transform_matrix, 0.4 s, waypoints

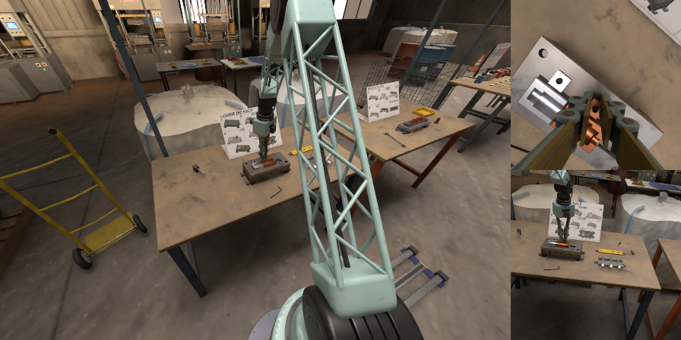R 827 -246 115, 0 0 -100, 52 -86 0, 14. Base. Camera 56 174 775, 67 -32 -67, -43 -90 0
matrix: 0.855 0.518 0.001 0.827 0.518 -0.855 0.001 -0.246 0.001 0.000 -1.000 0.115; gripper: 0.014
base: 0.000 0.000 0.000

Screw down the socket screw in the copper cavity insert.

matrix: 0.971 0.239 0.002 0.829 0.239 -0.971 -0.001 -0.249 0.002 0.001 -1.000 0.115; gripper: 0.000
